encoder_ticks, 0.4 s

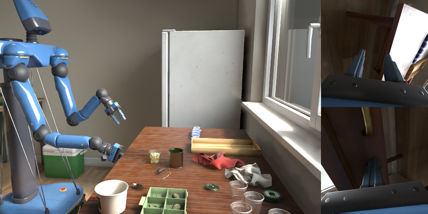R joints -2 13 76 1 -23 -91, 714 -192 672, 91 4 -41, -41 -2 -91, 0. L joints -12 9 126 -7 -100 -82, 548 144 819, 59 0 -81, 81 -1 59, 44. Torso joints 488. Base. Camera 1114 -1539 1215, -17 97 -17, 99 17 0
2026,2191,2917,2059,1783,1013,0,1912,2155,3479,1969,915,1117,44,488,0,0,2048

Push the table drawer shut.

2027,2232,2857,2059,1804,1013,3,1912,2156,3476,1969,916,1117,44,488,0,0,2048
